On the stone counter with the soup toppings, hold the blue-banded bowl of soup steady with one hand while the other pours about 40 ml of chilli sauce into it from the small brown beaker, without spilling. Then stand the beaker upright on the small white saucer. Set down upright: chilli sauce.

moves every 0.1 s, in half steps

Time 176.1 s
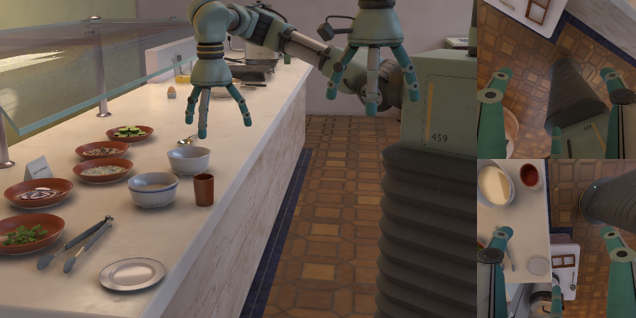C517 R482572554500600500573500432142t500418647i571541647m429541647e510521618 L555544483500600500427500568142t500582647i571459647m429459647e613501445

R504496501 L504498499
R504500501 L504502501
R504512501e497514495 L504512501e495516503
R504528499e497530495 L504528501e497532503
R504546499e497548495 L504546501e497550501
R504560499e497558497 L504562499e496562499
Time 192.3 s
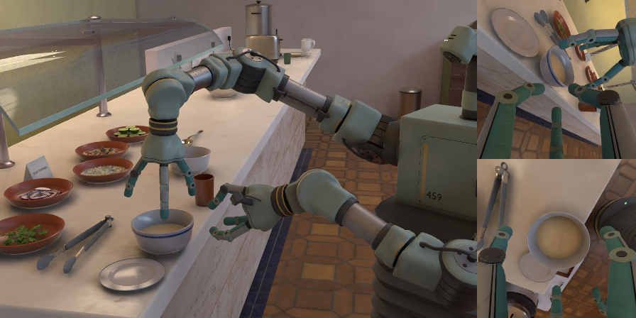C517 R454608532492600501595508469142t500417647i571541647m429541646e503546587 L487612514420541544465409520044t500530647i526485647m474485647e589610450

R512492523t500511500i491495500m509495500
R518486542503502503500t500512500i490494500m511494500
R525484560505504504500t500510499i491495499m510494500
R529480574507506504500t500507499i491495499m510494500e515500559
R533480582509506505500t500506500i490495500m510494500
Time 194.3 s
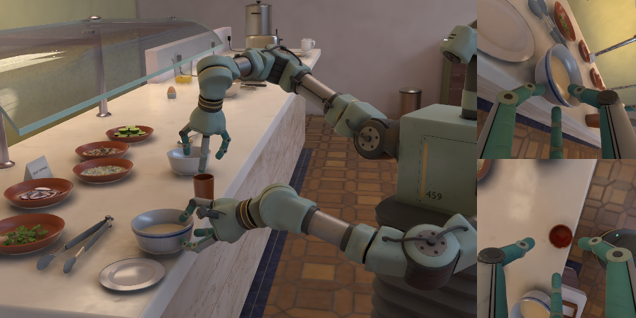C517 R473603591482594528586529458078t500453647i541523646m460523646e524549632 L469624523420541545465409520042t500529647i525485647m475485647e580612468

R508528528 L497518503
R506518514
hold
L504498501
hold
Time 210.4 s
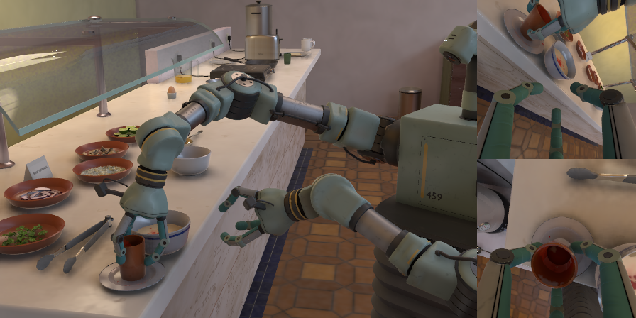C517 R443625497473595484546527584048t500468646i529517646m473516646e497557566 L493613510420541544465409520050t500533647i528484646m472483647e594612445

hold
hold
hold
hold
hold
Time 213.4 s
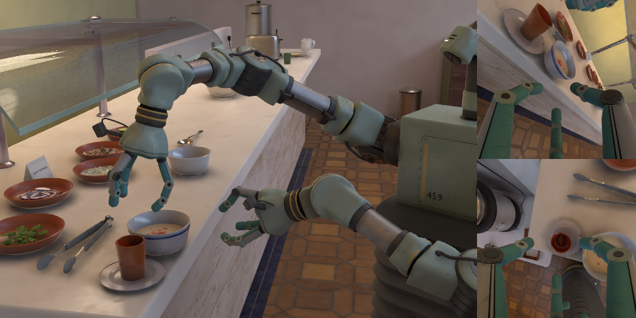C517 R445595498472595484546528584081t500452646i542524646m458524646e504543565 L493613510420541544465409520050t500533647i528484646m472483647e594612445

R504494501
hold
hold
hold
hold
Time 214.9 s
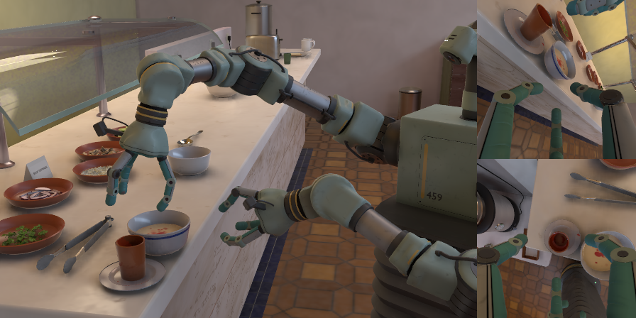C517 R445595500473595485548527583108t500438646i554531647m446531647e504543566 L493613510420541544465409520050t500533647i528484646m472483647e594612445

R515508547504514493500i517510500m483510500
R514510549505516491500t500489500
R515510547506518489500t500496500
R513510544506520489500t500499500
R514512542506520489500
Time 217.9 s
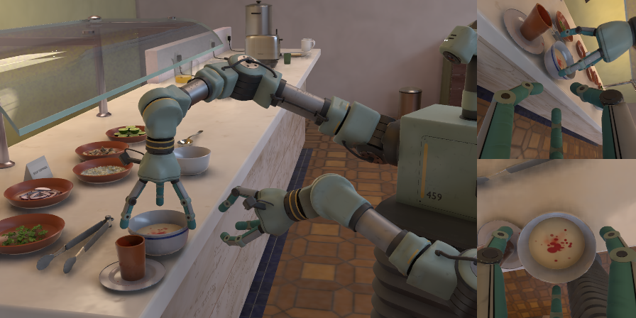C517 R452618530492600502580505560142t500418646i571541647m429541647e500550585 L493613510420541544465409520050t500533647i528484646m472483647e594612445

R504526501
R504518499
hold
hold
hold
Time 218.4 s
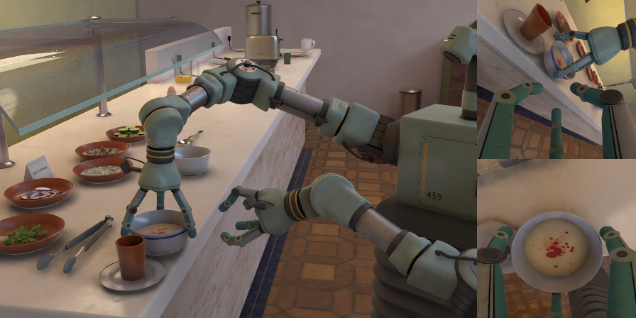C517 R452622530492600502580506560142t500418646i571541647m429541647e500552585 L493613510420541544465409520050t500533647i528484646m472483647e594612445

hold
Rt500505500i497498500m503498500
Rt500506500i496498500m504498500
Rt500505500i496498500
Rt500504500i497498500m503498500
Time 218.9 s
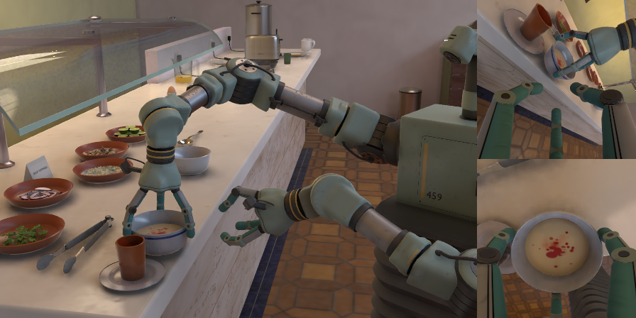C517 R452622530492600502580506560138t500424647i567539647m433539647e500552585 L493613510420541544465409520050t500533647i528484646m472483647e594612445

Rt500501500i496498499m503498499
Rt500498500i501500500m503498500
Rm503498499
Rm504498500
R504496501t500502500i498499500m501500500
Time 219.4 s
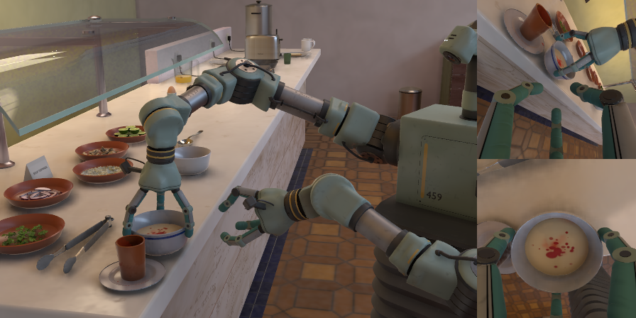C517 R452622530492600502580506560136t500422646i567538647m437536646e500552585 L493613510420541544465409520050t500533647i528484646m472483647e594612445

Rt500508502i491495502m507496502
Rt500513503i484491504m515492503
Rt500516503i480489504m520488503
Rm520488503
R502490501
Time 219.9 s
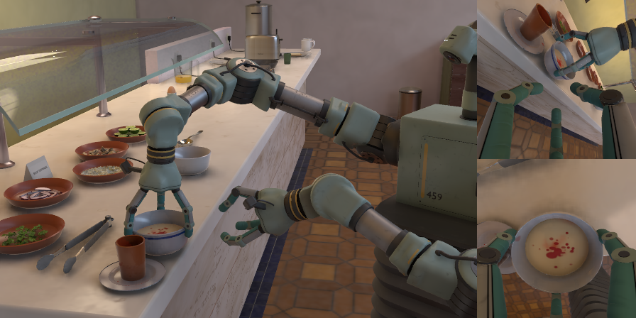C517 R452622530491600502580506560130t500426647i564537647m438536647e500552585 L493613510420541544465409520050t500533647i528484646m472483647e594612445

R503484505m520489503
R500474515i482488503
R497468530
R492468550e503504530
R489470566
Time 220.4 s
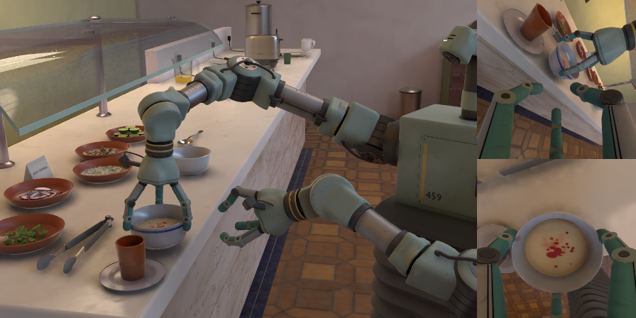C517 R451619533492600502580506560130t500426647i564537647m438536647e500551588 L493613510420541544465409520050t500533647i528484646m472483647e594612445

R485478579
R483482587
R482488591
R483490591
R485492592
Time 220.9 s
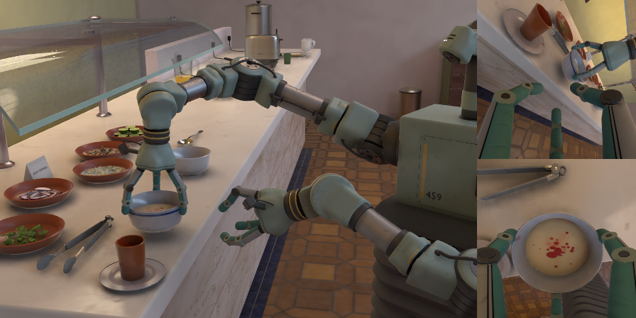C517 R447617550492600502580506560130t500426647i564537647m438536647e502553599 L493613510420541544465409520050t500533647i528484646m472483647e594612445

R485492592i481490503
R485492592
R485494594
R485494592
R487494593e508526540
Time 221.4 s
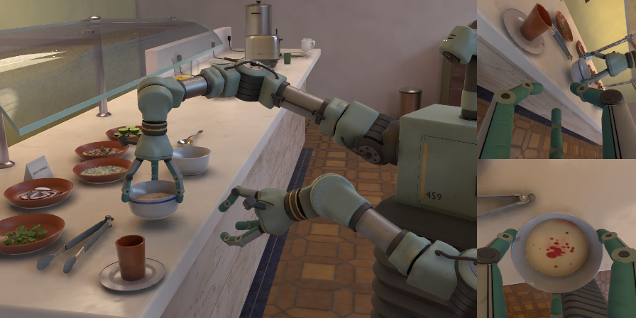C517 R443617568492600502580506560130t500426647i563537647m438536647e505556610 L493613510420541544465409520050t500533647i528484646m472483647e594612444

R487494593e509528538
R489496593e509526537
R490498591
R490498589
R492500584
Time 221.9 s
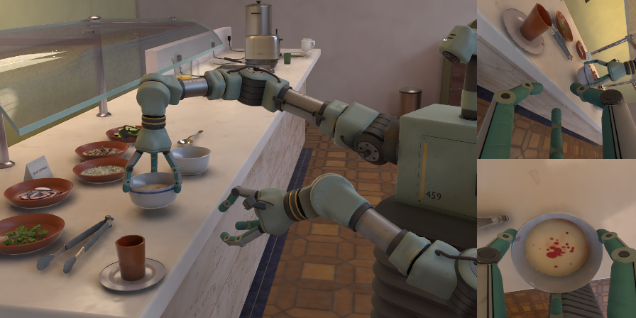C517 R439617587492600502580506560130t500426647i563537647m438536647e508561619 L493613510420541544465409520050t500533647i528484646m472483647e594612444

R493504575
R497510562500500500500
R500516546
R502516528
R503514516
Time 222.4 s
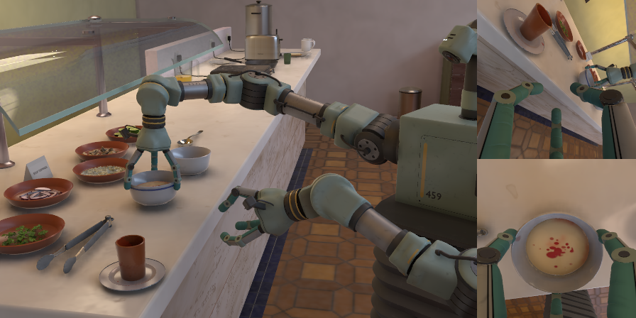C517 R437621598492600502580506560130t500426647i563537647m438536647e509565623 L493613510420541544465409520050t500533647i528484646m472483647e594612444

R504506506t499513502
hold
hold
hold
Rt499513502m520490502
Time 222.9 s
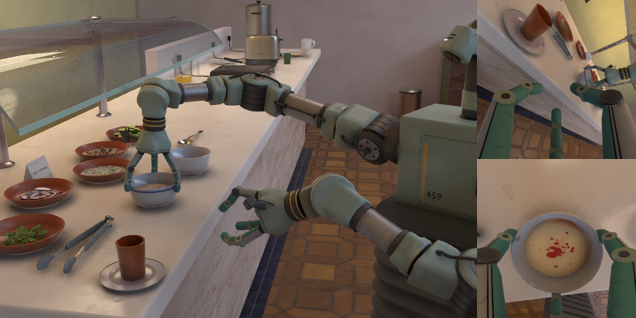C517 R437622599491600502580506560130t500426647i563537647m438536647e509566623 L493613510420541544465409520050t500533647i528484646m472483647e594612444

Rt499513502
Rt499513502
R506498502t499511502i484492503m517491503
Rt499505501i494497502m507496502
Rt500499500i501500500m499500500
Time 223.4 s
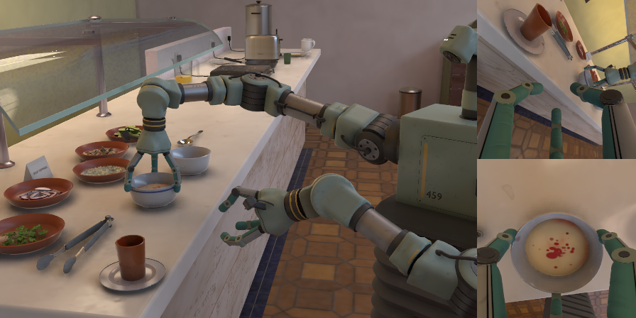C517 R437622599491600502580506560131t500426647i563537647m437536647e509566623 L493613510420541544465409520050t500533647i528484646m472483647e594612444

Rt500498500i502501500m499501500
R506498502t500497500i502501500m498502500
Rt500497500i503502500m498502500
Rt500494500i504502500m494504500
Rt500496500i504502500
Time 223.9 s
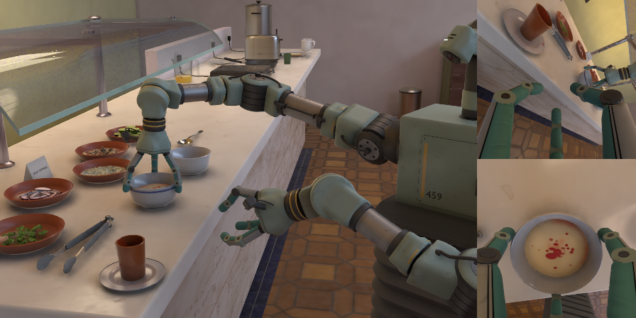C517 R437622599492600502580506560142t500420647i568540647m432539646e509566623 L493613510420541544465409520050t500533647i528484646m472483647e594612445

hold
hold
R506494500
R506476500
R508450501
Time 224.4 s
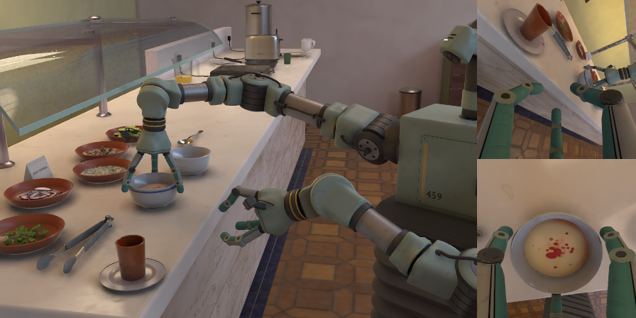C517 R437622599492600502580506560142t500418647i571541647m429541646e509565623 L493613510420541544465409520050t500533647i528484646m472483647e594612444

R529420495
R558398489
R590410482e539484544
R611436481
R614466480
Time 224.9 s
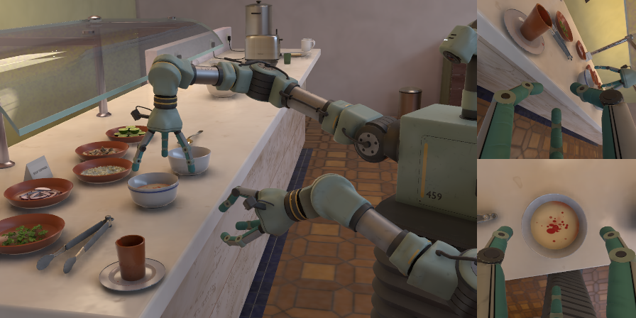C517 R448606597491600502580506560142t500418647i571541647m429541646e515560629 L493613510420541545465409520050t500533647i528484646m472483647e594612444

R600484482
R578494485
R549498491
hold
R513498500
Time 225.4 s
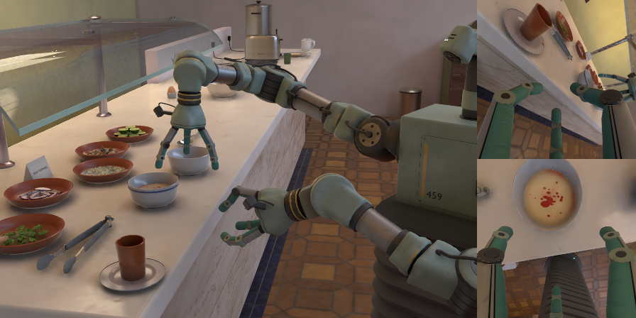C517 R462605594491600502580506560142t500418647i571541647m429541646e520563636 L493613510420541544465409520050t500533647i528484646m472483647e594612445

hold
hold
hold
hold
hold
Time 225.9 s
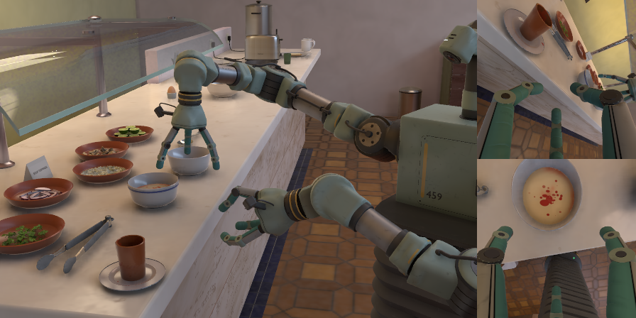C517 R462605594492600502580506560142t500418647i571541647m429541646e521563636 L493613510420541544465409520050t500533647i528484646m472483647e594612445

hold
hold
hold
hold
hold
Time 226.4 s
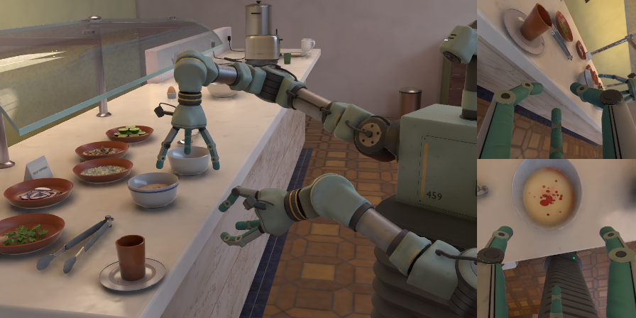C517 R462605594492600502580506560142t500418647i571541647m429541646e521563636 L493613510420541544465409520050t500533647i528484646m472483647e594612445

hold
hold
hold
hold
hold
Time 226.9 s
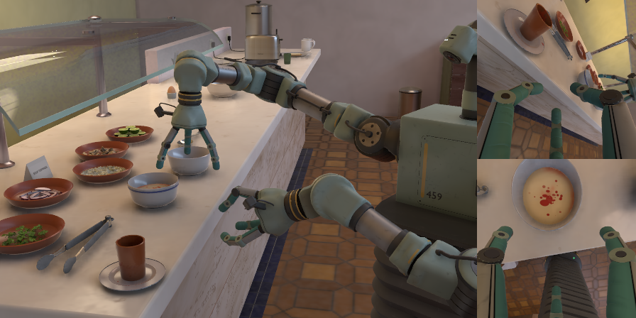C517 R462605594492600502580506560142t500418647i571541647m429541646e521563636 L493613510420541544465409520050t500533647i528484646m472483647e594612445

done
